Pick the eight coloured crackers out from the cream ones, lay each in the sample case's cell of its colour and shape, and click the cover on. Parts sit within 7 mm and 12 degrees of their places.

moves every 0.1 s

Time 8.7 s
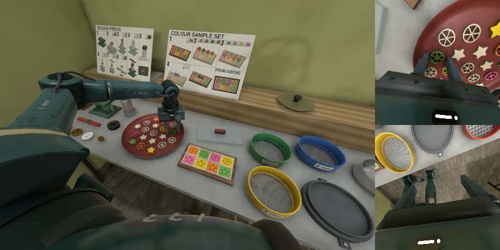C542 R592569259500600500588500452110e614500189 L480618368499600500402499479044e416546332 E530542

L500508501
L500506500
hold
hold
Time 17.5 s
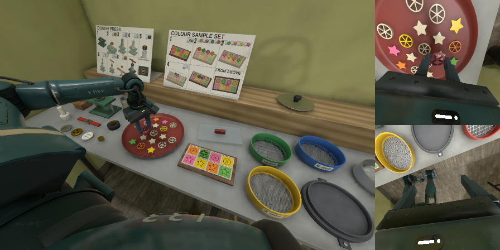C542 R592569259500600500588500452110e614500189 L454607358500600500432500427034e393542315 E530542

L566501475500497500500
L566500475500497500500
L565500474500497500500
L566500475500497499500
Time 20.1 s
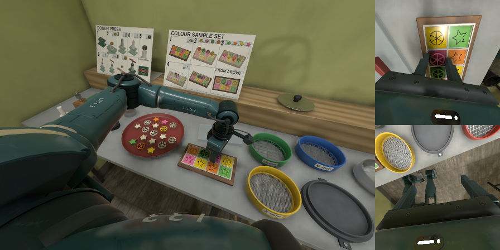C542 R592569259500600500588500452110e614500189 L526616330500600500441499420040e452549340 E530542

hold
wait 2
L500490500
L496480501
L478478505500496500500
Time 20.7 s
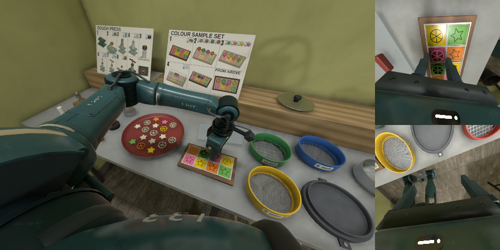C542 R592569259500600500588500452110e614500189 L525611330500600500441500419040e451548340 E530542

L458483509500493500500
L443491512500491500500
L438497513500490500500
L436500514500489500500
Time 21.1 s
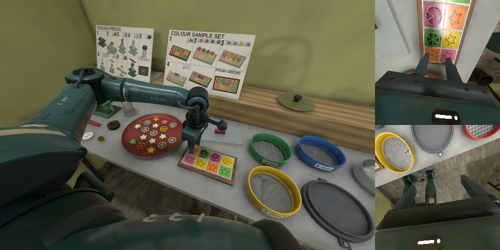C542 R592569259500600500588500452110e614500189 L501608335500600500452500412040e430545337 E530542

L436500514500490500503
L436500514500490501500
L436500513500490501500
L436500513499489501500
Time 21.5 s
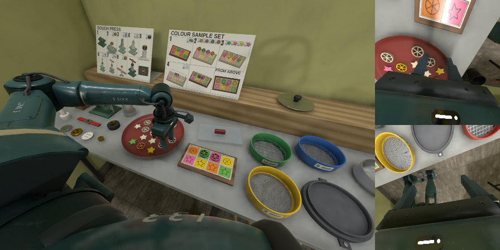C542 R592569259500600500588500452110e614500189 L475608341500600500466500406043e405544325 E530542

L436501513499490500500
L439504513500491500500
L445508511500492501500
L461512508500495501500
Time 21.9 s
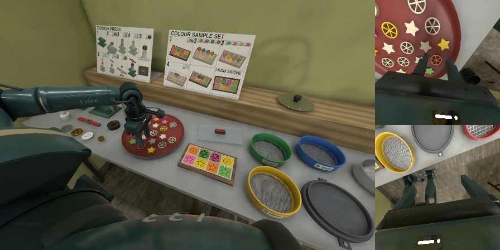C542 R592569259500600500588500452110e614500189 L451610346500600500478500402043e388543309 E530542

L479515505
L492511502
L497505501
hold
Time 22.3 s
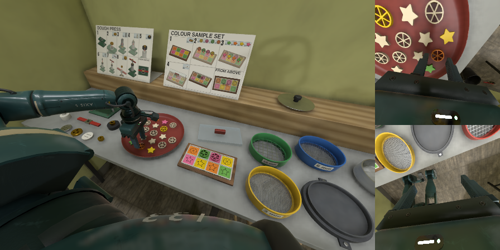C542 R592569259500600500588500452110e614500189 L448614347500600500478500402043e386543306 E530542

L500500500
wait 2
L500505499
L499510499
L499513499
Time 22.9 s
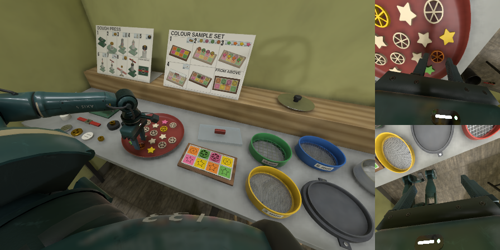C542 R592569259500600500588500452110e614500189 L447616346500600500478500402043e386543306 E530542

L499511500
L500509500
L500506500
hold
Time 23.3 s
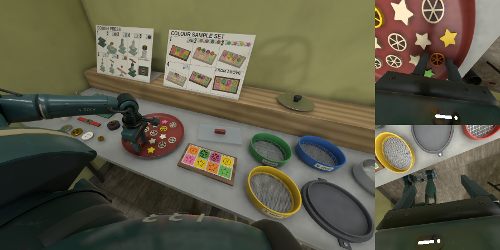C542 R592569259500600500588500452110e614500189 L447620346500600500478500402043e387543307 E530542

hold
L500500500500500500488
hold
hold
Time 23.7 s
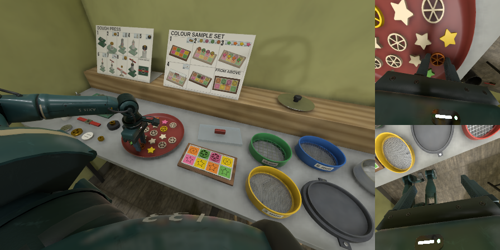C542 R592569259500600500588500452110e614500189 L447620346500600500478500402034e387543307 E530542

hold
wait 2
L500491500
L503481500500499500500
L513472498500496500500
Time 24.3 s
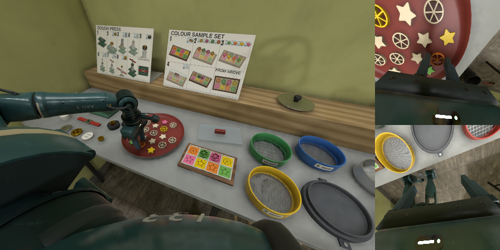C542 R592569259500600500588500452110e614500189 L448615346500600500479500402034e387543306 E530542

L526470497500491500500
L542479495500486500500e520499527
L554491493500482500500e532499537
L560498492500480500500
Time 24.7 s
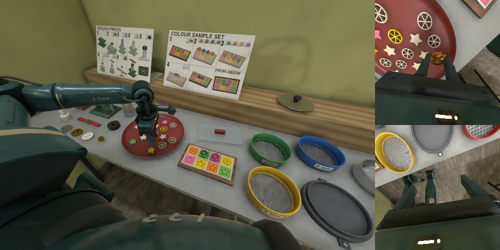C542 R592569259500600500588500452110e614500189 L466608344500600500500500400034e394543316 E530542

L560500492501479500500
L560500492501479500500
L560501491500480500500
L556503492500482499500
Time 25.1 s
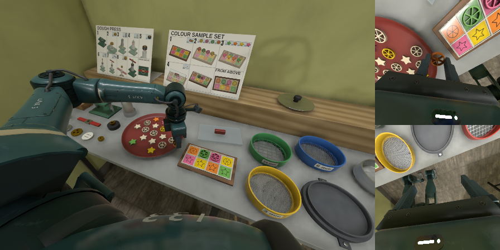C542 R592569259500600500588500452110e614500189 L488608341499600500526500403034e414544331 E530542

L550506493501484499500e546503519
Re500501500 L535510495501490499500e534502512
L520512497
L508509499
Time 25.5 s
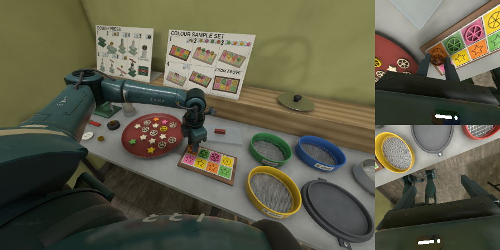C542 R592569259500600500588500452110e614500189 L503611339500600500540500408034e429546337 E530542

L503503501500500500500
L501501500
hold
hold
hold
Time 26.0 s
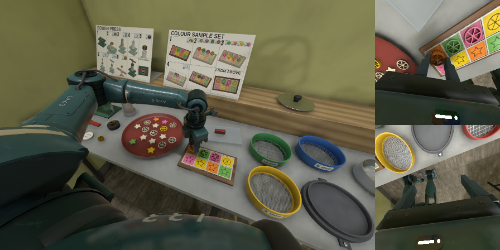C542 R592569259500600500588500452110e614500189 L504612339500600500540500408034e430546337 E530542

hold
hold
L499500500
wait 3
L500504501
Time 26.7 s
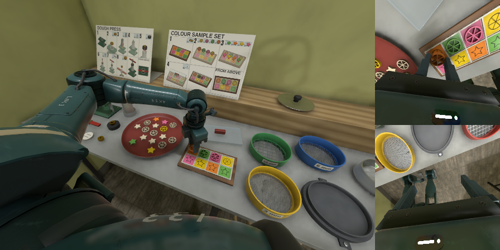C542 R592569259500600500588500452110e614500189 L504612339500600500540500408034e429546337 E530542

L501508501
L501509500
L500508500
L500506500
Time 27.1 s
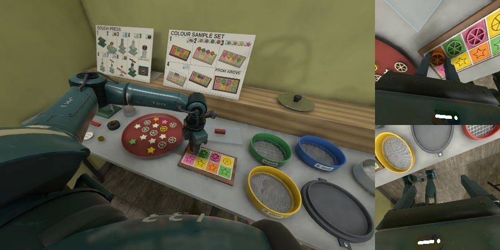C542 R592569259500600500588500452110e614500189 L504615339500600500540500408034e430548337 E530542

L500504500500500500506
L500502500
hold
hold
hold
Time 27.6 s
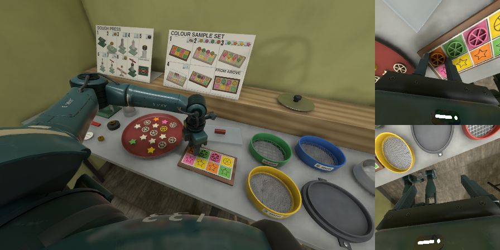C542 R592569259500600500588500452110e614500189 L504616339500600500540500408040e430548337 E530542

hold
L500490500
L497481503500499500500
L485478515500495500500
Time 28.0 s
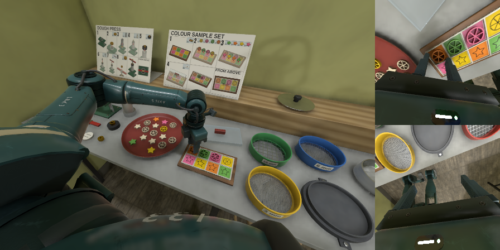C542 R592569259500600500588500452110e614500189 L503611340500600500541500409040e429547337 E530542

L472483528500491500500
L461490539500487500500
L457496542500486500503
L455500544500486500500
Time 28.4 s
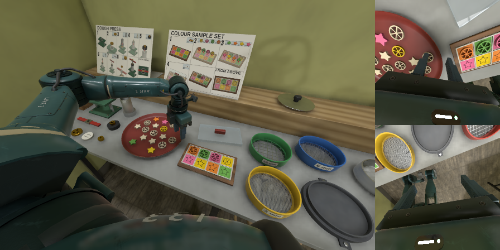C542 R592569259500600500588500452110e614500189 L487608356500600500557500418043e418545333 E530542

L455502543500486500500
L457504542500487500500
L462508537500489500500e489497494
L474512525e495499497
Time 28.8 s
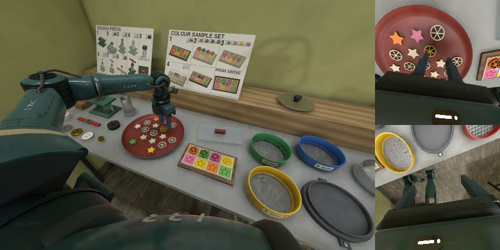C542 R592569259500600500588500452110e614500189 L471610372501600499570499429043e410544329 E530542

L485514514501498501500
L494511506
hold
L500501501
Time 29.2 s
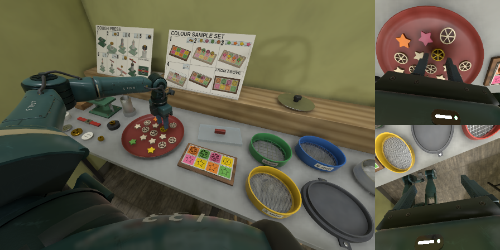C542 R592569259500600500588500452110e614500189 L468614374500600500570500429043e410545329 E530542

L500500500
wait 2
L500505500
L501510499500501500500
L501513499
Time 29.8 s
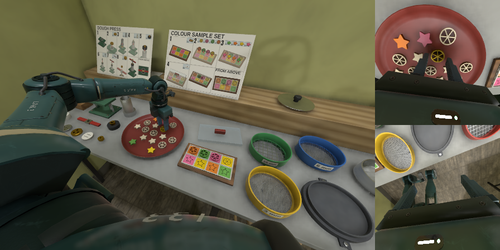C542 R592569259500600500588500452110e614500189 L468616374500600500570500429043e410546329 E530542

L501511500
L500509500
L500506500
hold
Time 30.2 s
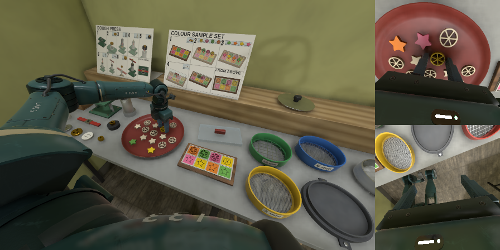C542 R592569259500600500588500452110e614500189 L468620374500600500570500428043e411547329 E530542

hold
L500500500500500500488
hold
hold
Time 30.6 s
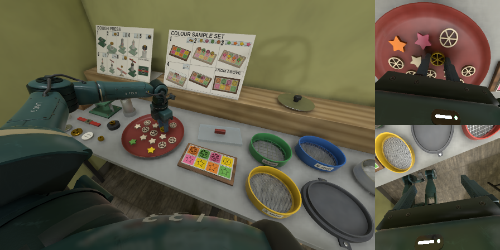C542 R592569259500600500588500452110e614500189 L468620374500600500570500428034e411547329 E530542

hold
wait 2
L500489500
L503478498
L516470490500502500500
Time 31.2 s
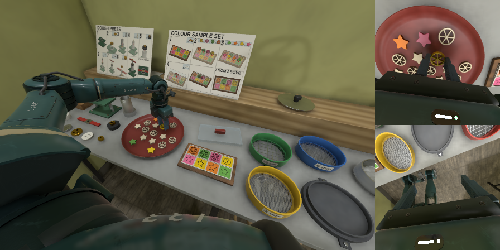C542 R592569259500600500588500452110e614500189 L469614374500600500570500428034e410546329 E530542

L531471479500505500500
L545481469500507500500
L553493463500508500500
L557500460499509500500e535499516
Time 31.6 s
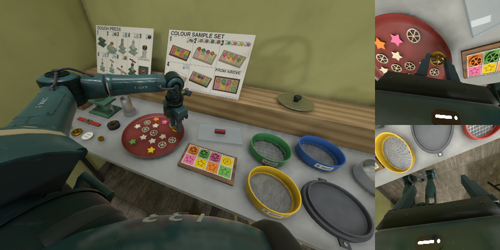C542 R592569259500600500588500452110e614500189 L488607360500600500562500421034e417544332 E530542

L558500460499509500500
L557500460500509500500
L557500459500509499500
L557500460500509499500
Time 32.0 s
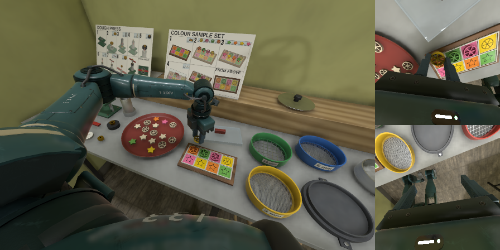C542 R592569259500600500588500452110e614500189 L512607344500600500551500414034e434544338 E530542

L557500460500509499500
L555503462500509500500
L549506465500507500500
L535510475500504499500e538504496
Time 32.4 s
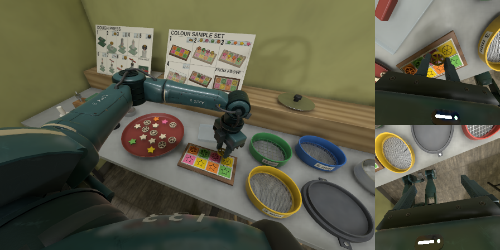C542 R592569259500600500588500452110e614500189 L533609328499600500541500409034e457547340 E530542

L521512486500502499500
L509509494
L503505498
hold
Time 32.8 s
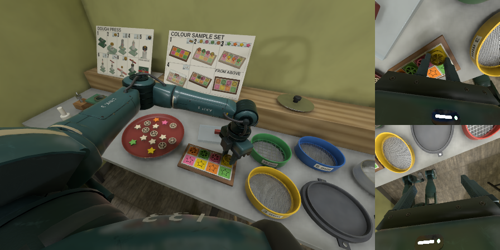C542 R592570259500600500588500452110e614500189 L537613326500600500540500408034e463549339 E530542

L500500500
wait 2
L500504500
L499507500
L499509500
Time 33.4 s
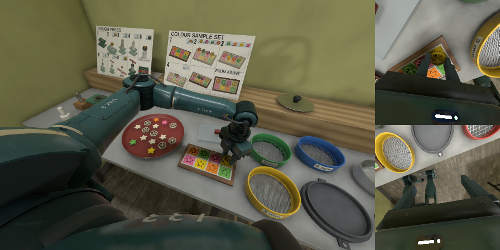C542 R592570259500600500588500452110e614500189 L537614326500600500540500408034e463550338 E530542

L500508500
L500506500
L500504500500500500514
L500502500500500500506
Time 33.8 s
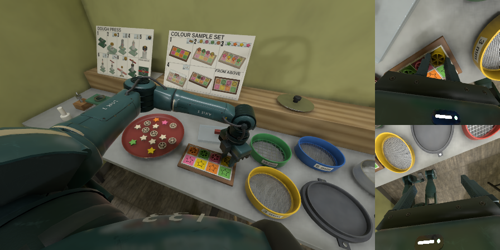C542 R592570259500600500588500452110e614500189 L537617326500600500540500408034e463551338 E530542

hold
hold
hold
hold
L499489500
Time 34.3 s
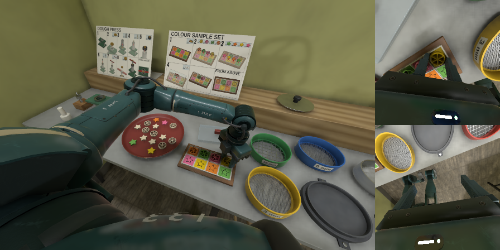C542 R592570259500600500588500452110e614500189 L537617326500600500540500408040e463551338 E530542

L496479503500499500500
L480477517500495500500
L463485531500490500500
L450492542500486500500
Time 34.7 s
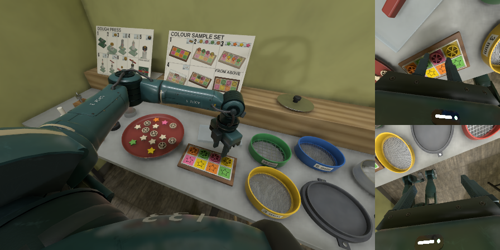C542 R592570259500600500588500452110e614500189 L527609334500600500549500413040e454547340 E530542

L445498545500485500500
L443500546500485500500
L443500546500485500500
L443500546500484501500
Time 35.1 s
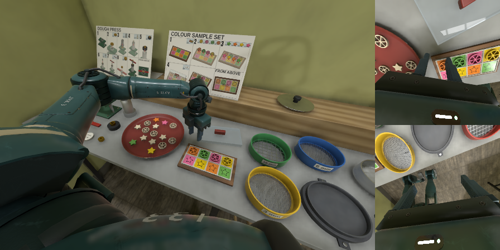C542 R592570259500600500588500452110e614500189 L503609354501600500567500425040e432546338 E530542

L444500546500484501503
L444500546500485501500
L444500546500485500500e472495489
L444500546500485500500
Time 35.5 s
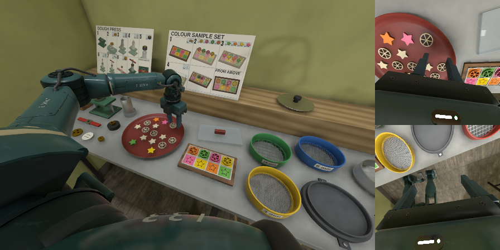C542 R592569259500600500588500452110e614500189 L480608373501600500582499442043e418545333 E530542

L445500546500485500500
L447503543500486501500
L452508539501488501500
L467512527501492500500
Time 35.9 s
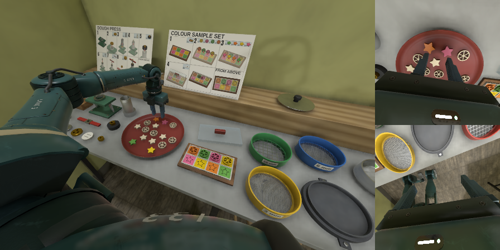C542 R592569259500600500588500452110e614500189 L461609388500600499590499457043e414545331 E530542

L482515515
L493511506
L498505502
hold
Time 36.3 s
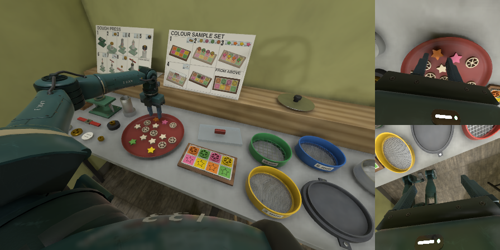C542 R592569259500600500588500452110e614500189 L456614393501600500591499460043e414547331 E530542

hold
hold
L501506501
L501511502
L501513501
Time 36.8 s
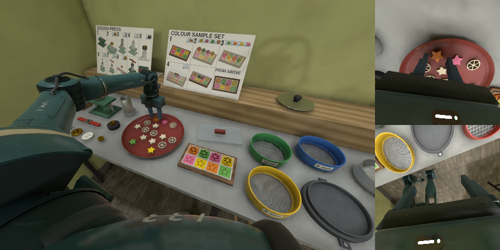C542 R592569259500600500588500452110e614500189 L456616393501600500591499460043e415547331 E530542

L501511501
L500508500
L500506500
hold
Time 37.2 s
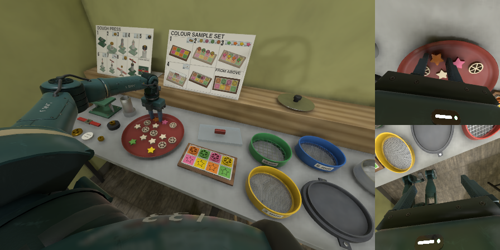C542 R592569259500600500588500452110e614500189 L456620393501600500591499460043e416549331 E530542

hold
hold
L500500500500500501488
hold
hold
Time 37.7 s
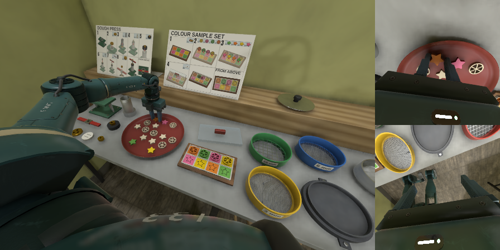C542 R592569259500600500588500452110e614500189 L456620393500600500591500460034e416549332 E530542

hold
hold
hold
L500489500
L502478498
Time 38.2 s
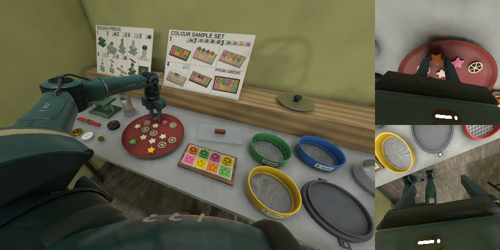C542 R592569259500600500588500452110e614500189 L456617393500600500591500460034e416548331 E530542

L512470487500498499500
L525471474500496499500
L536481461500494500500e493490497
L544493452500493500500
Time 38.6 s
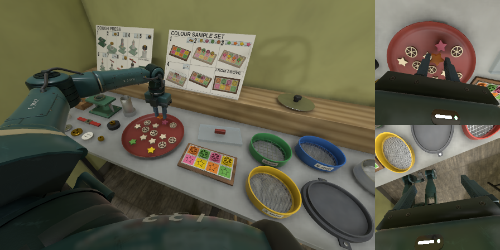C542 R592569259500600500588500452110e614500189 L468607381500600500594500465034e412544330 E530542

L547500447500493500500
L548501446499492500500
L548501446499492500500
L548500447499492500500
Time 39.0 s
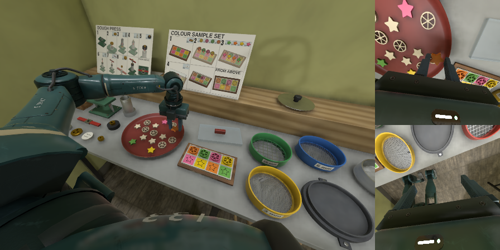C542 R592569259500600500588500452110e614500189 L487607359500600500597500476034e416544332 E530542

L548500447500493500500e528501512
L548500447500493499500e535498513
L548500447500492499500e539502512
Re500501500 L547501448500492500500e545504511
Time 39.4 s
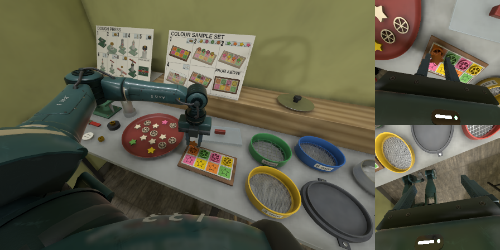C542 R592570259500600500588500452110e614501189 L507608337500600500599500486034e429546337 E530542

L545503450500493500500e549506509
L540506455499494500500e546506506
L529508468499496499500
L516512481
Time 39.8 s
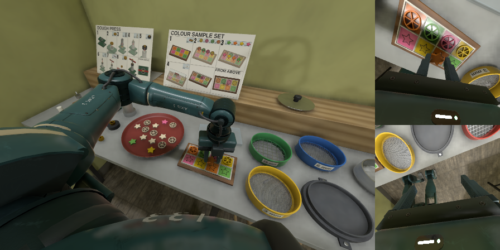C542 R592569259500600500588500452110e614500189 L520609322500600500600500493034e447547340 E530542

L507509492
L503505497
hold
hold
hold
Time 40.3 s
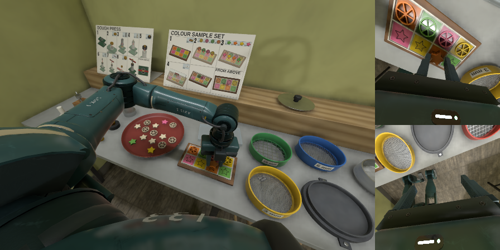C542 R592569259500600500588500452110e614500189 L522612319500600500600500494034e450549340 E530542

L499503500
L499507500
L499509500
L500508500
